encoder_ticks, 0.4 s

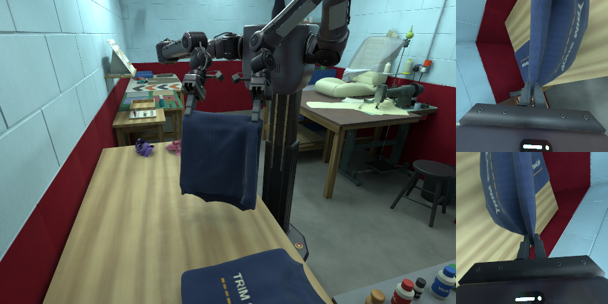R joints 82 49 -75 122 -72 -31 46, 530 -99 1215, 62 22 -75, 71 24 66, 8. L joints 137 11 -125 131 -72 -10 130, 458 121 1214, 63 24 -74, -71 -23 -67, 6. Torso joints 909. Base. Camera 1155 490 1463, -75 -51 -42, -56 83 0
2986,2608,1195,3438,1226,1692,2567,8,3608,2169,623,3538,1232,1932,3529,6,909,0,0,2048

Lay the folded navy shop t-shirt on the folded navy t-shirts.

3024,2575,1158,3454,1180,1659,2688,8,3613,2205,601,3547,1268,1882,3455,2,911,0,0,2048
